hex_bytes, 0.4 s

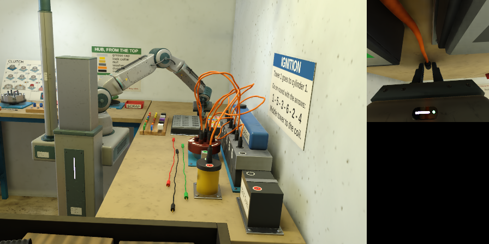R 129 494 2030, -3 73 68, -100 0 -4, 20. Base. Camera 512, 1 26 97, 100 -4 0

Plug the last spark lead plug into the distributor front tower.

8097FB828800800800D05800800800
